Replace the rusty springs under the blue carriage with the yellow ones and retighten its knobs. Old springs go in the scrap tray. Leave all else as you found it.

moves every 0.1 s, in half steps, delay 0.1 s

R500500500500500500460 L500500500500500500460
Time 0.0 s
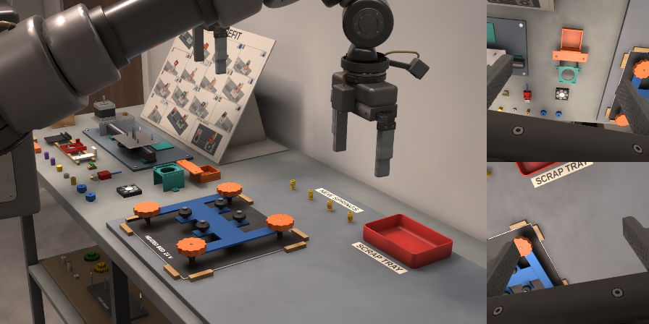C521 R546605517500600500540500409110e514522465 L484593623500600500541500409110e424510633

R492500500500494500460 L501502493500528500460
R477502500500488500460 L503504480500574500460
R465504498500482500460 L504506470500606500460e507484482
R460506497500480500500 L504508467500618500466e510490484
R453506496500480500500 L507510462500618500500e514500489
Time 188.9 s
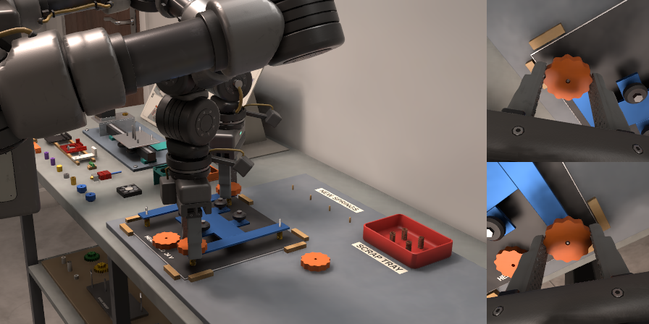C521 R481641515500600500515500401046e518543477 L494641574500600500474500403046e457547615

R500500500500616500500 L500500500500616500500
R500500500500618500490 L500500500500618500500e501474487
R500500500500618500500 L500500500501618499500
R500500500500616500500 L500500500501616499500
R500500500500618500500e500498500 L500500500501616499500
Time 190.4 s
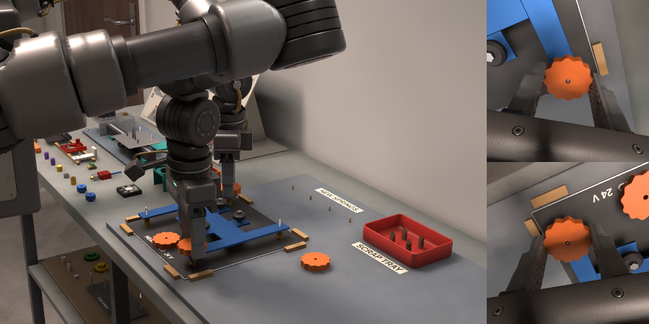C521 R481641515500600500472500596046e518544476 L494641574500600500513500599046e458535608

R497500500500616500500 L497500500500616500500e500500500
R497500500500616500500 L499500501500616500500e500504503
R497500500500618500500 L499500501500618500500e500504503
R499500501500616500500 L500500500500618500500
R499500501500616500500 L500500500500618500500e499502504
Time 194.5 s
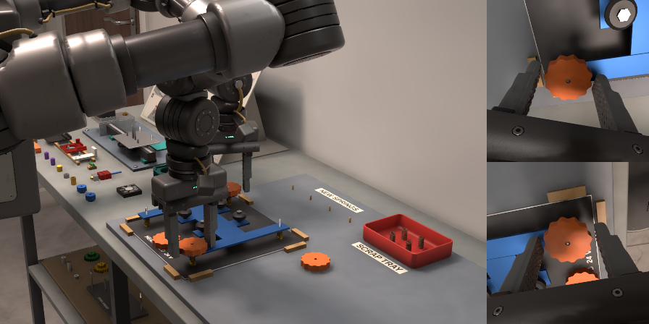C521 R481641515500600500423500436056e518543477 L494641574500600500404500473056e457548615

R500500500500382500500 L500500500500382500500
R499500499499382501500 L499500499500384500500e500498500
R500500500499382501500 L500500500499382499500e499498501
R500500500500408500500 L500498500499408499500
R500500500500450500500 L499500499499448501500
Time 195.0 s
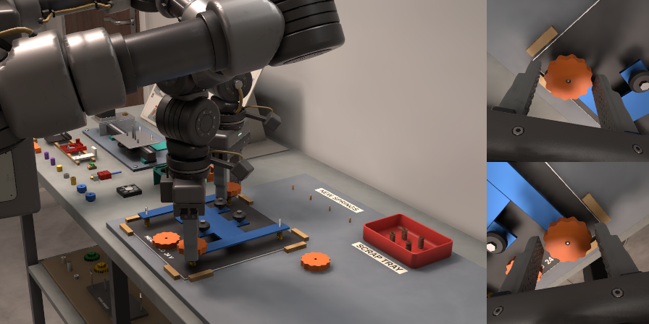C521 R481641515500600500512500401056e518542477 L494641574500600501471501404056e457547615

R500500500500484500500 L500500500
R500500500
hold
R500500500500500500482 L500500500501502499482
hold
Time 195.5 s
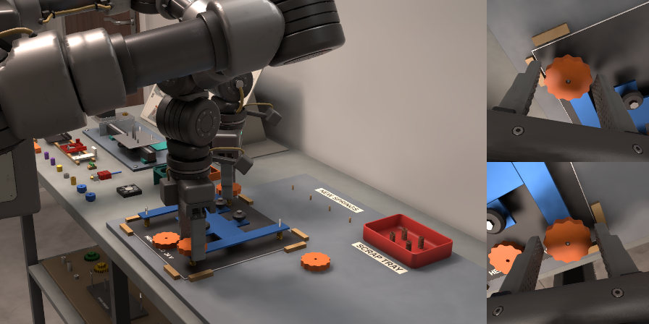C521 R481641515500600500534500406056e518543477 L494641574500600500494500400056e457549616

L500500500500500500500
hold
hold
hold
hold
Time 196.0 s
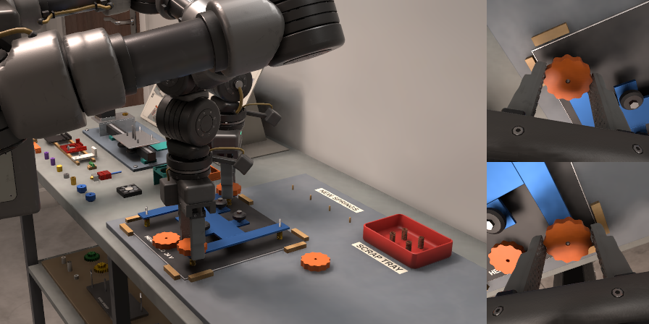C521 R481641515500600500535500406046e518543477 L494641574500600500493500400046e457549616

hold
R500500500500508500500 L500500500500508500500
R500500500500546500500 L500500500500546500500e500486497
R500500500500588500500e499496501 L500500500500586500500
R500500500500612500500 L500500500500612500500
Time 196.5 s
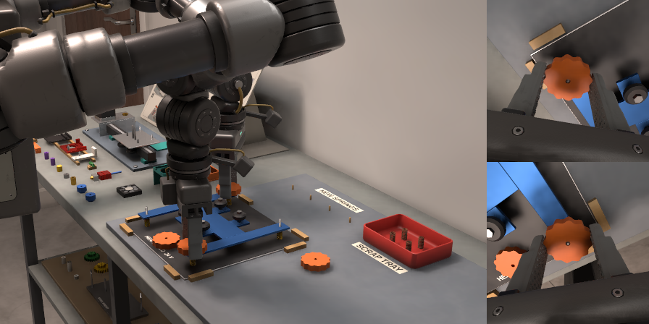C521 R481641515500600500515500401046e518543477 L494641574500600500474500403046e457548616

R500500500500616500500 L500500500500616500500
R500500500500618500500 L500500500500618500500e501472487
R500500500500618500500 L500500500500618500500
R500500500500618500500e499500501 L500500500500618500500
R500500500500618500500 L500500500500618500500
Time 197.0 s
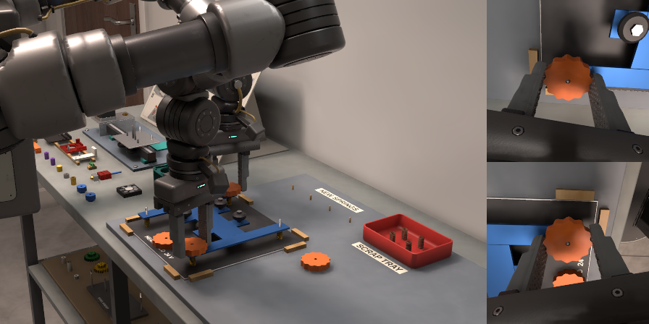C521 R481641515500600500425500434046e518543476 L494641574500600500405500470046e457541613

R500500500500618500500 L499500499501618499500
R500500500500618500500 L499500499501618499500e501474484
R500500500500618500500 L499500499501618499500
R500500500500618500500e500498500 L499500499500618500500
R500500500500618500500 L499500499500618500500e500492494
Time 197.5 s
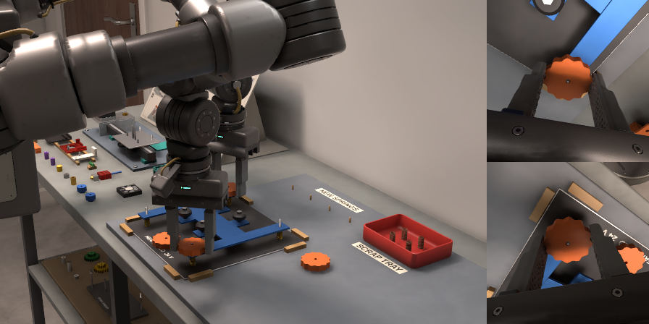C521 R481641515500600500404500529046e518544476 L494641574500600500424500565046e458536609

R500500500500618500500 L499500499500620500500
R500500500500618500500 L499500499500618500500e499504507
R500500500500618500500 L499500499500618500500
R500500500500620500500 L499500499500618500500e500506506
R500500500500620500500 L499500499500618500500
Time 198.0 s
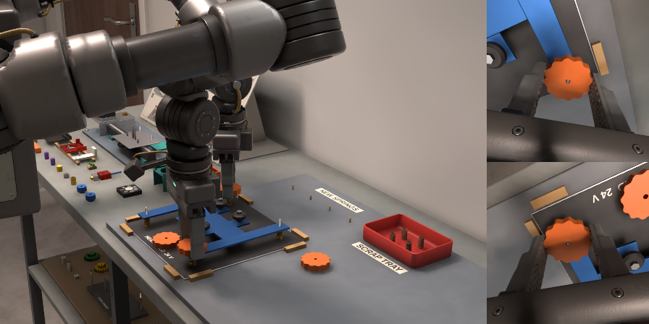C521 R481641515500600500474500597046e518544476 L494641574500600500516500599046e458535608

R500500500500618500500e500500500 L499500499500618500500e499504504
R500500500500618500500 L499500499500620500500
R500500500500618500500 L500500500500618500500e500506503
R500500500500620500500 L500500500500618500500
R500500500500620500500 L500500500500620500500e499502504
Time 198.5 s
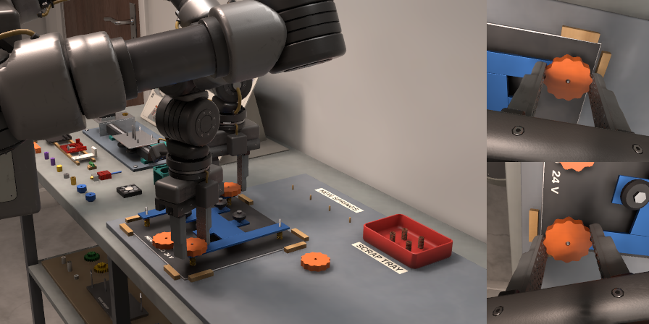C521 R481641515500600500568500573046e518545476 L494641574500600500592500539046e458535608

R500500500500618500500 L500500500500620500500e500500500
R500500500500618500500 L500500500500618500500
R500500500500612500500e500498500 L500500500500612500500
R500500500500574500500 L500500500500574500500
R500500500500534500500
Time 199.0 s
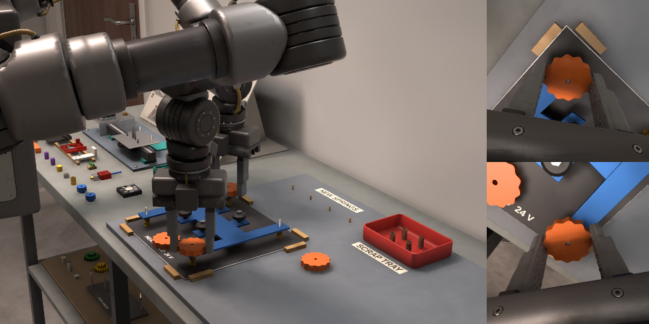C521 R481641515500600500599500486046e519546476 L494641574500600500585500447046e458533607

L500500500499510499500
hold
hold
R500500500500502500512 L499500499500502500512
hold
hold
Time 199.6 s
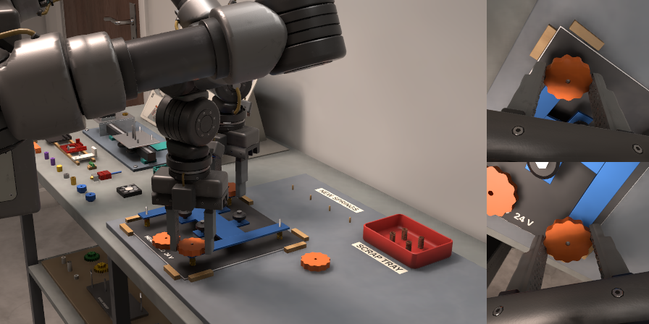C521 R481641515500600500598500479046e519546476 L494641574500600500581500442046e458532607

L500498500
hold
hold
R499496501500484500500 L499498501500480500500
R500492500500456500500 L500494500500444500500
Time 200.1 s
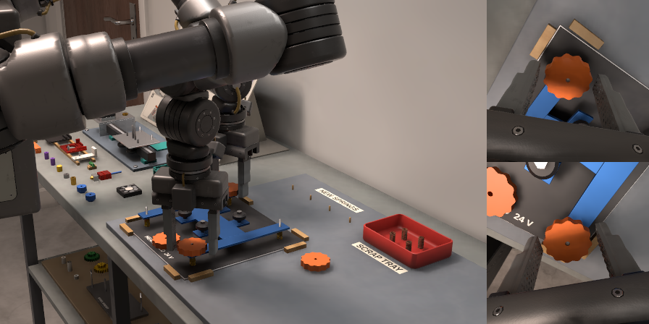C521 R481641515500600500598500478058e519546476 L494641573500600500581500441058e458532607

R500486500500432500500 L500486500500414500500
R499480499500424500500 L500478500500404500500
R511472500500420500500 L493472490500400500500
R535466499500422500500e502466467 L482468470500400500500
R565470500500422500500e506470452 L469472449500400500500
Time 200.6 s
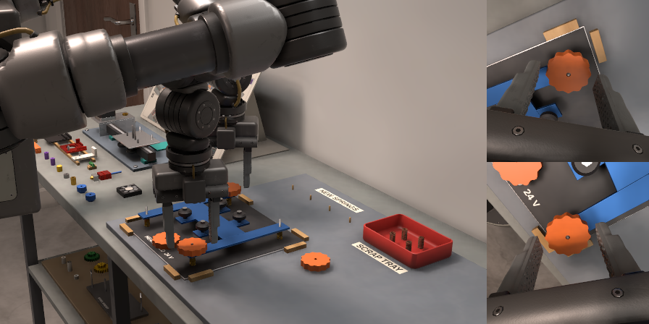C521 R481638515500600500597500524058e518542475 L494638574500600500600500495058e457534610

R583484499500422500500e509484449 L459484430500400500500
R596496501500420500500e510492451 L451494419500400500500
R603500502500422500500 L448500416500402500500
R606500502500422500500 L448502416500400500500e524512453
R605500501501422499500 L448500416499400501500e524510448
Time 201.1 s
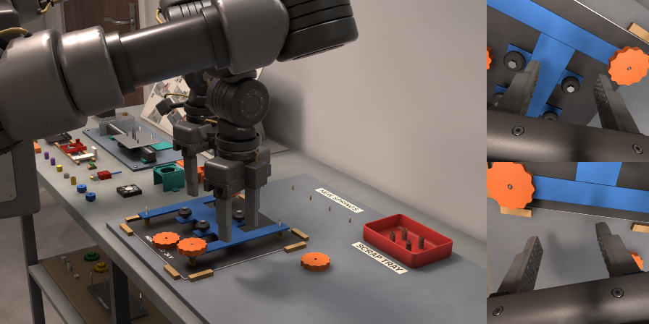C521 R502633515500600500555500583058e520538463 L483633556501600500563499578058e460535606

R602502501501420499500 L448502416499400501500
R598508502501420499500 L451502419499400501500
R582518500501420499500 L457510430500400500500
R557532500500420500500e500506514 L466518449499398501500
R527532502499436499500 L482518470499420501500
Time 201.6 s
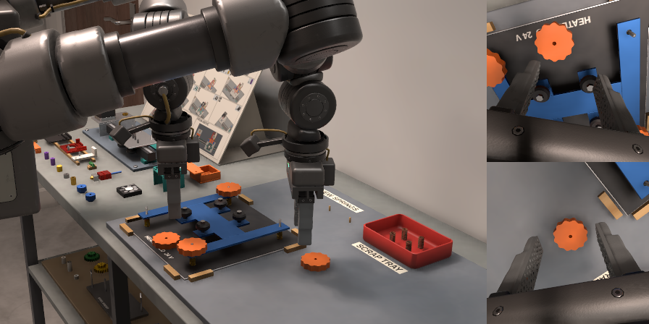C521 R526635515499600500491500600058e521538460 L471634537501600500482500598058e466540592

R508518503500466497500 L492510489500456500500
R501504501 L497504497500486500500
hold
hold
R500516500 L500518500500500500500
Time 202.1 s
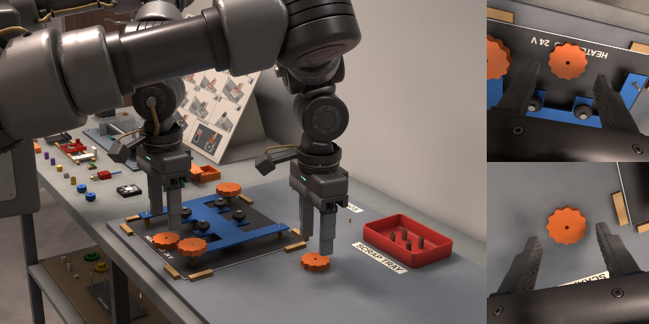C521 R530639515500600500463500593058e520539463 L468637533500600500448500586058e467543588

R500530500 L500534500500498500500
R499538499 L499540499
R500534500 L500534500
R500528500 L500528500
R500518500 L500520500
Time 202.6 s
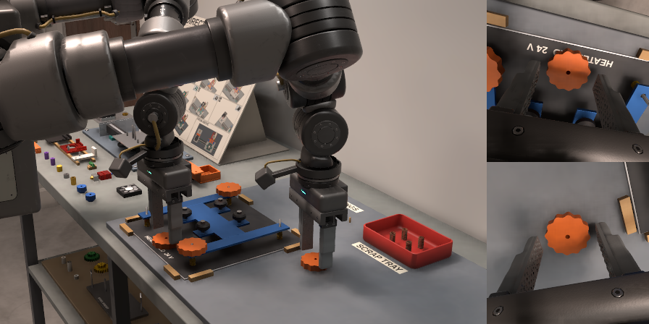C521 R530646515500600500463500593058e521544463 L469644532500600500448500585058e468549588

R499510499 L500514500
L500510500
hold
hold
hold
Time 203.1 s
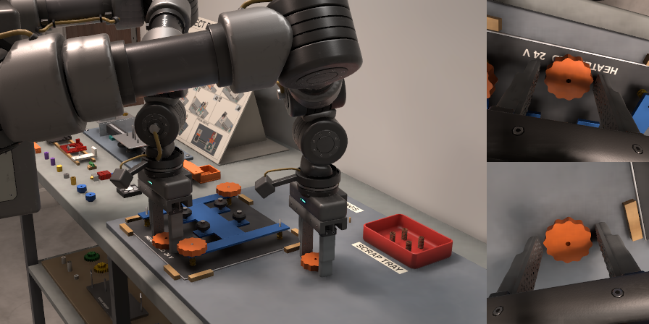C521 R530648515500600500463500593058e522546464 L469647532500600500448500585058e469552587

R499498501500500500480 L499498501500500500480
hold
L500500500
R500500500
hold
hold
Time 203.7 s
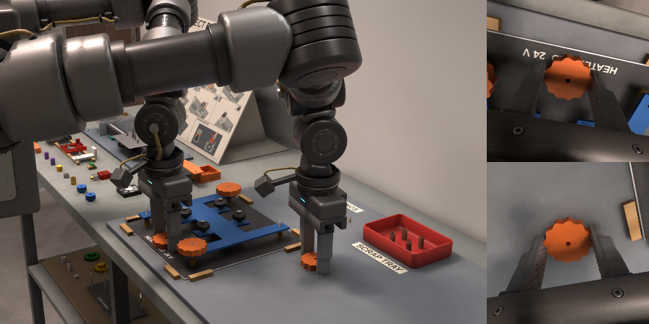C521 R530648515500600500463500593046e522546464 L469647533500600500448500585046e469552587

R500498500500500500490 L500496500
R500492500 L500490500500500500490
R500486500 L500480500
R500478500 L497472500e497470503
R499468501500476500500 L497464503500484500500
R497456503500436500500 L496458504500454500500
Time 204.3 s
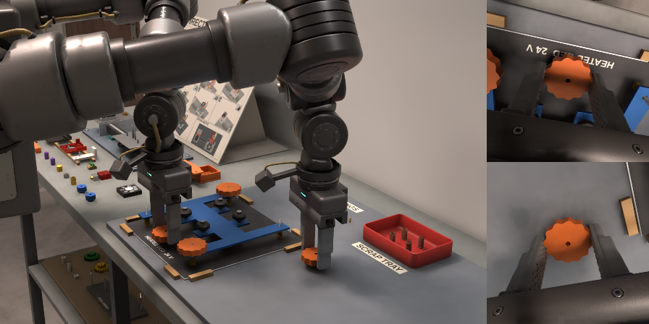C521 R530645515500600500462500593046e521544463 L468643533500600500447500585046e468549587

R491452511500404500500 L491458511500430500500e489452508
R486452523500392500500 L487464521500422500500e486450514
R477462537499390501500e486468531 L481474532499422501500e483466531
R471474551500388500500 L477482542499420501500
R466488559500388500500 L471492551499420501500
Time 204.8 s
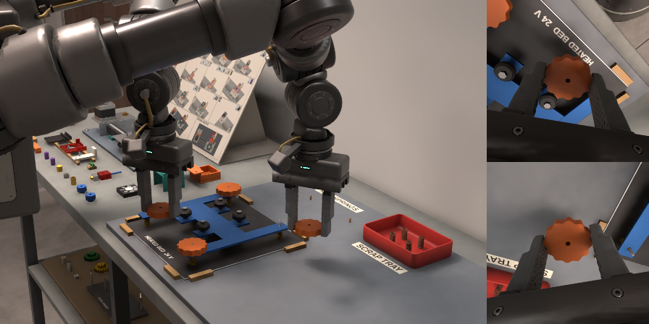C521 R527634520500600500406500534046e518534467 L466634537500600500408500540046e466539591

R463496562500388500500 L470498552501420501500
R464500558500388500500 L473502547501420501500
R470502549500388500500e481498549 L479504538500420500500
R477508537500390500500 L483506528500420500500
R481516530501388501500e493512530 L487512521500420500500
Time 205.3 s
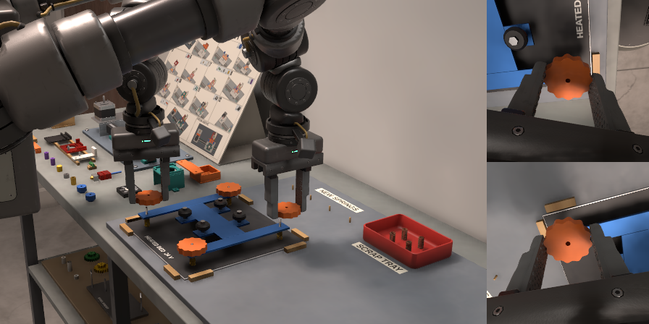C521 R519634534500600500418500442046e513530481 L459634549500600500404500473046e462539603

R489514520501410501500e497514520 L491512514501436501500
R494508508500452500500 L496508507500466500500
L499502501500490500500
hold
L499500499500500500500
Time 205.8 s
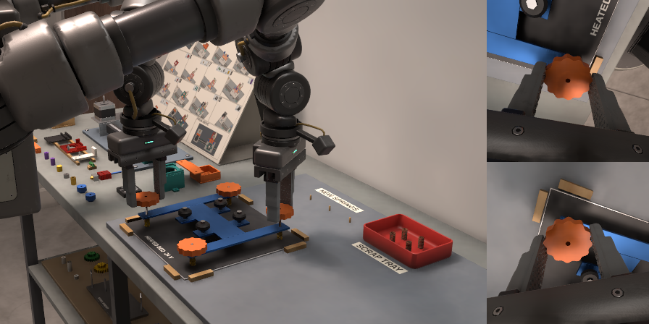C521 R517636538500600500456500410046e512532485 L458636551500600500420500440046e461541606

L500500500
hold
R501504501 L500504500
R500508500 L500508500
R500510500 L500510500
R500512500 L500510500
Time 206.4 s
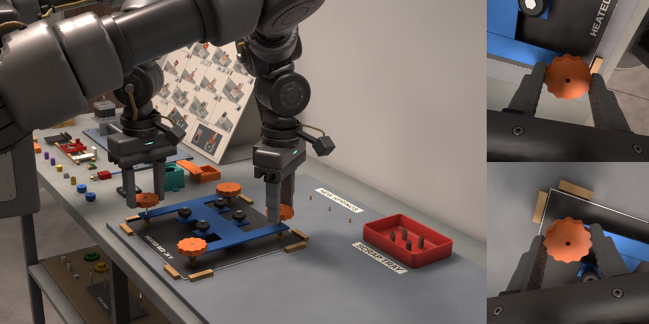C521 R517637538500600500456500410046e512533485 L458637551500600500420500440046e461542606

R500512500 L500512500
R500512500 L500512500
R500512500 L500512500
R499510499 L500510500
hold
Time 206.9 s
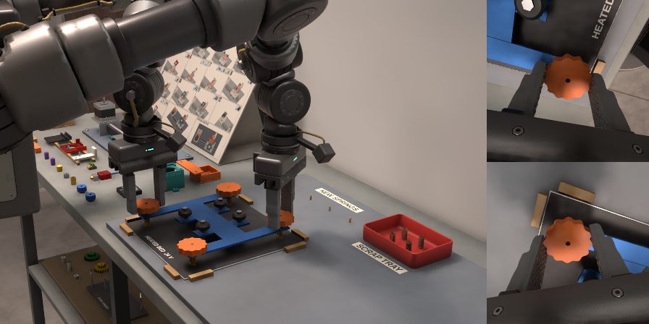C521 R517640538500600500456500410046e512535486 L458640551500600500420500440046e462545606

hold
hold
R500502500500544500500 L499500499500546500500e500494497
R500502500500592500500 L499500499500592500500
R500502500500618500500 L499500499500618500500
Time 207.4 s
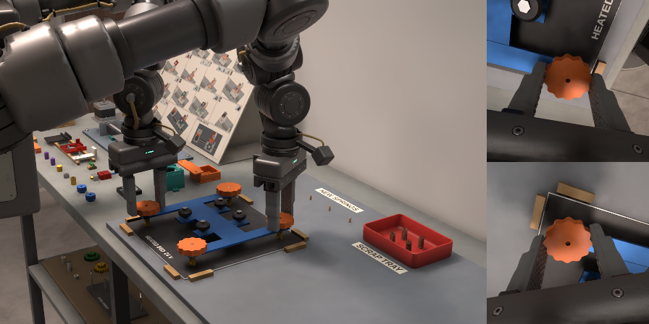C521 R517640538500600500448500415046e513536486 L458640551500600500414500448046e462545606

R500502500500622500500 L499500499500620500500
R500502500500622500500 L499500499500620500500e500496497
R500502500500622500500 L499500499500620500500
R500502500500620500500 L499500499500622500500
R500502500500622500500 L499500499501622499500
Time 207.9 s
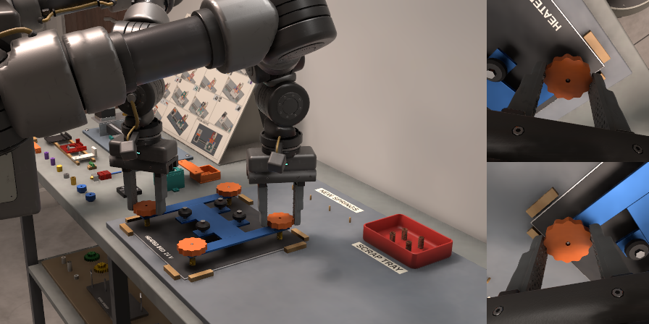C521 R517640538500600500401500490046e516543482 L458640551500600500407500537046e462545606

R500502500500622500500e507524493 L497500500501620499500e501496496
R500502500500624500500e503510497 L497500500500622500500
R500500500500622500500e501504499 L497500500500622500500
R500500500500622500500e500500500 L497500500500622500500
R501500499500622500500e500500500 L497500500500622500500
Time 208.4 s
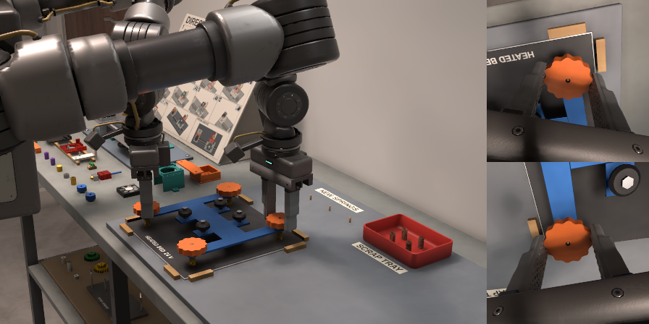C521 R517640538500600500450500587046e517548481 L458640551500600500495500600046e462544606

R501500499500624500500e500500500 L497500500500624500500
R501500499500622500500e500500500 L497500500500622500500
R501500499500622500500e501504499 L497500500500622500500
R501500499500620500500e500500500 L499500501500620500500
R501500499500622500500e500500500 L499500501500622500500
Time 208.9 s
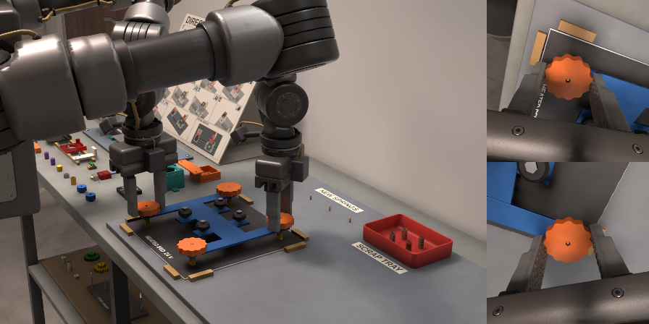C521 R517640538500600500540500592046e517548481 L458641551500600500578500563046e462544605

R501500499500620500500e500500500 L499500501500622500500
R501500499500622500500e500500500 L499500501500622500500
R501500499500622500500e499494501 L499500501499622499500
R501500499500622500500 L499500501499622499500
R501500499500620500500e500502500 L499500501500620500500
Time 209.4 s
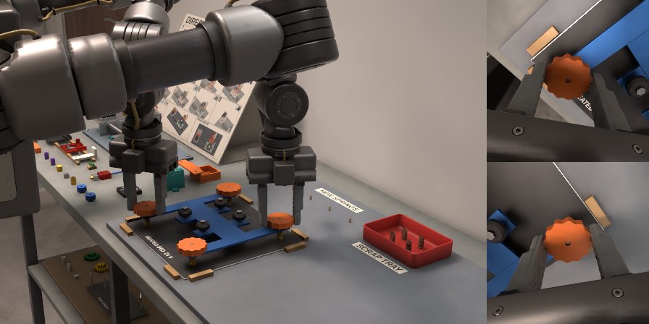C521 R517641538500600500600500501046e517547482 L458641551500600500589500455046e462543605

R501500499500612500500e503504494 L499500501500612500500
R500500500500576500500 L499500501499576499500
R500500500500534500500
hold
hold
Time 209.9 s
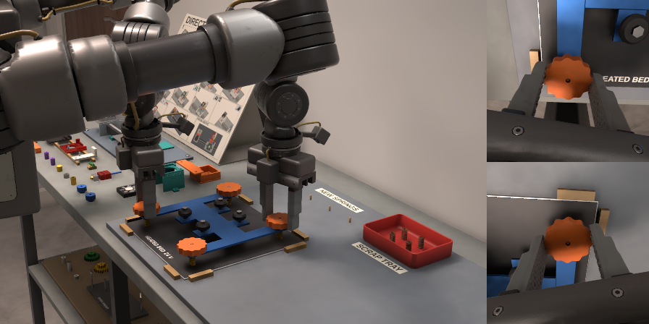C521 R517641538500600500574500433046e517549481 L458641551500600500535500406046e462543605

R500500500500500500510 L500500500499500499510
hold
hold
hold
R499500499500492500500 L500500500500492500500
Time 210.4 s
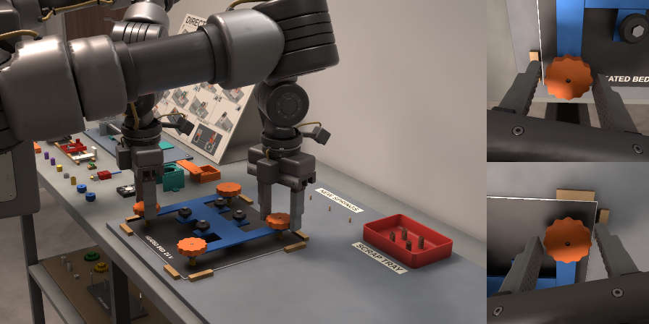C521 R517641538500600500574500432056e517549481 L458641551500600500534500406056e462543605

R499500499500454500500e497488503 L500500500500456500500
R500500500500414500500 L500500500500414500500
R499500501500390500500e493472507 L500500500500388500500e500498500
R500500500500386500500 L500500500500384500500
R500498500500382500500 L500500500500382500500
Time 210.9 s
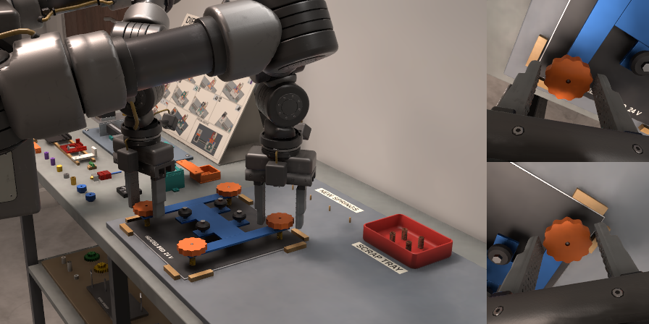C521 R517641537500600500599500484056e517546482 L458641551500600500580500441056e462544605

R500498500500382500500e491472508 L499498499500382500500
R500500500500382500500 L500500500500384500500
R500500500500384500500e489470511 L500500500500384500500e500498500
R500500500500382500500 L500500500500382500500
R500498500500382500500 L499500499500382500500
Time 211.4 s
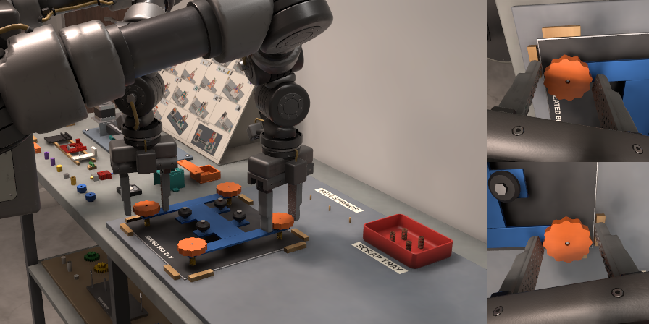C521 R517641538500600500566500575056e514539485 L458641551500600500593500536056e462544605

R500498500500384500500e496490504 L499500499500384500500
R499500499500384500500e500500500 L500500500499384499500
R500500500500384500500 L500500500499384499500
R500500500500384500500e501500499 L500500500500384500500e499498501
R499498501500384500500 L500500500499382501500
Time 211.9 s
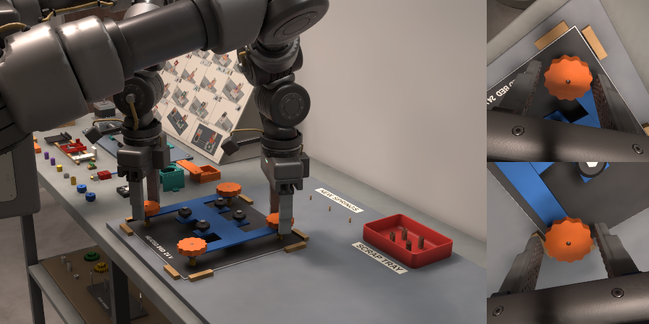C521 R517641538500600500472500596056e513536486 L458641551500600500520500598056e462545606

R499500499500382500500e504508496 L500500500500382500500
R500500500500382500500 L500500500500384500500
R500502500501384501500e503504497 L500500500500384500500
R500500500500384500500 L500500500499382501500
R500498500500384500500e501502499 L500500500500384500500e500496500
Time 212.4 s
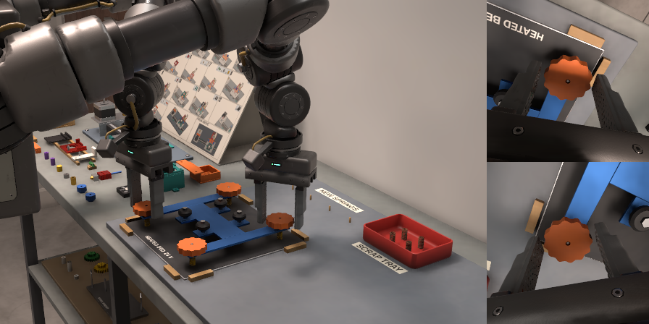C521 R517641538500600500404500527056e513536486 L458641551500600500427500569056e462545606

R500498500500382500500 L500498500500384500500
R500500500500384500500e503506497 L500498500500384500500
R500500500500382500500 L499500499499382501500
R500500500500382500500e503504497 L500500500499382501500
R500500500500382500500 L500500500500382500500
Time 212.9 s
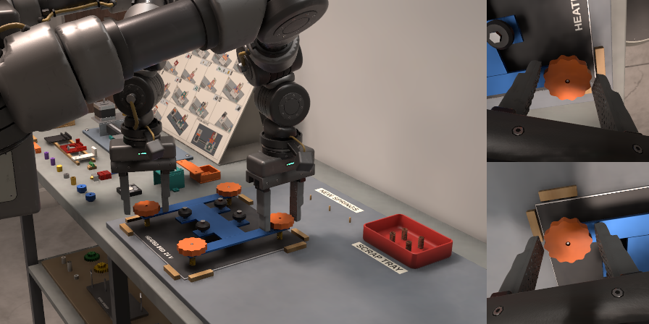C521 R517641538500600500425500433056e513536486 L458641551500600500403500476056e462545606

R499500499500390500500 L500500500500390500500e500496497
R499500499500428500500 L499500499500428500500
R500498500500470500500 L499500501500470500500
hold
L500500500
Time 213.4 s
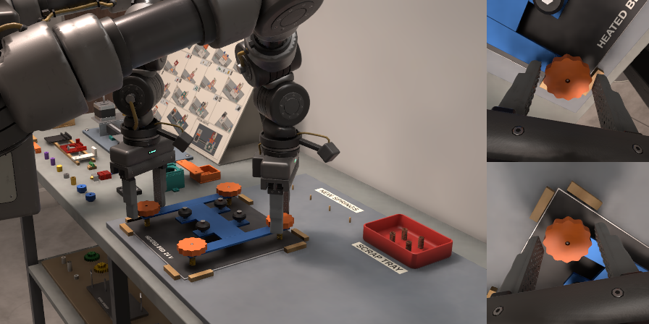C521 R517641538500600500479500402056e511534487 L458641551500600500436500423056e462545606

hold
R499500499500500500482 L500500500500500500482
L500500500
hold
hold
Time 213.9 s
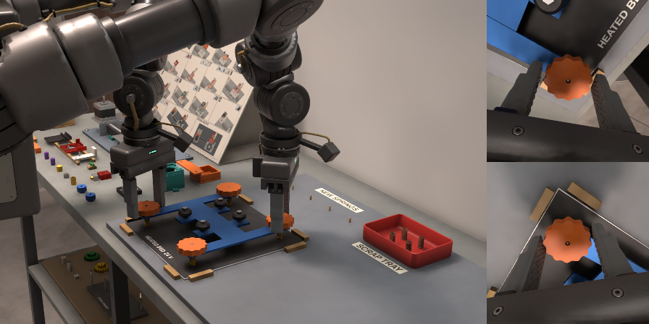C521 R517641538500600500479500402046e511534487 L458641551500600500436500423047e462545606

hold
hold
R500500500500524500500 L500500500500524500500
R500500500500568500500 L500500500500568500500
R500500500501602501500 L500500500500602500500
R500500500500614500500 L500500500500614500500
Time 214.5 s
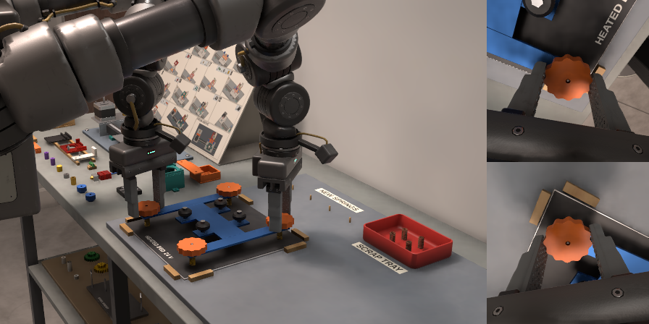C521 R517641538500600500460500408046e512535486 L458641551500600500422500437046e462546606

R500500500500616500500 L500500500500616500500e500494497
R500500500500616500500 L500500500500616500500
R500500500500616500500 L500500500501616499500
R500500500500616500500 L500500500501616499500
R500500500500616500500e507522493 L499500499501616499500
